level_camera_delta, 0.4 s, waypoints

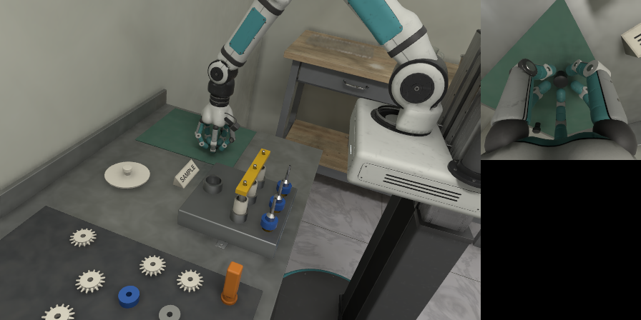R 2 606 1002, 0 100 0, -94 0 33, 37, tips 0 -27 146, 26 -8 146, 16 21 146, -15 21 146, -25 -8 146. Base. Camera 638, 8 54 84, 99 -15 0

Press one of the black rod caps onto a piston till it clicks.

R500500499500500500492t500504500i496501500m497497500r503496500l504501500 B500500500
